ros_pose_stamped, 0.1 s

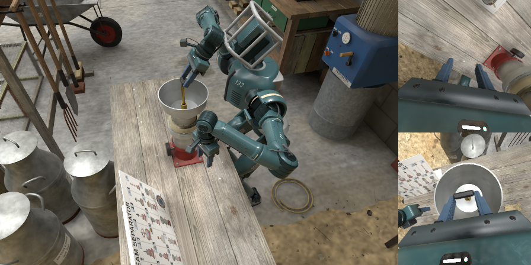R 386 112 1185, 54 0 -84, 0 -100 0, 44. L 371 371 990, 1 0 -100, 34 -94 1, 52. Base. Camera 563 994 1854, -18 -65 -74, -97 25 1
right_pose: {position: {x: 0.3856, y: 0.1122, z: 1.1851}, orientation: {x: 0.959, y: 0.003, z: 0.282, w: 0.001}}
right_gripper: {position: 0.0443}
left_pose: {position: {x: 0.3706, y: 0.3708, z: 0.9899}, orientation: {x: 0.985, y: 0.170, z: 0.005, w: 0.003}}
left_gripper: {position: 0.0517}
base: {forward: 0.0000, left: 0.0000, turn_left: 0.000}

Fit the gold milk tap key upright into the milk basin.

right_pose: {position: {x: 0.3856, y: 0.1122, z: 1.1761}, orientation: {x: 0.959, y: 0.002, z: 0.282, w: 0.001}}
right_gripper: {position: 0.0353}
left_pose: {position: {x: 0.3705, y: 0.3707, z: 0.9901}, orientation: {x: 0.985, y: 0.170, z: 0.005, w: 0.003}}
left_gripper: {position: 0.0523}
base: {forward: -0.0001, left: 0.0001, turn_left: 0.000}
